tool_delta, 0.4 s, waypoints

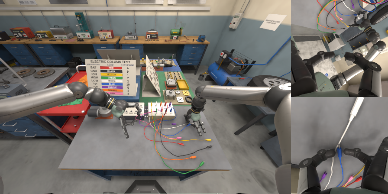R 347 675 396, 5 99 -8, 51 -10 -86, 18, tips 0 -19 129, 23 102 130, 0 17 131, -23 103 129. L -39 444 293, 83 53 -18, 49 -51 71, 22, tips 0 21 129, 23 -103 129, 0 -19 130, -23 -102 130. Base. Head 0 44. Camera 688, 0 70 72, 100 0 0

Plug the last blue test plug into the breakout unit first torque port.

R500498514500500500501t500499500i500501499m500501500r500500499 L500500500500500500499t500501500i500500500m500500500r500500500 B500500500 E499500
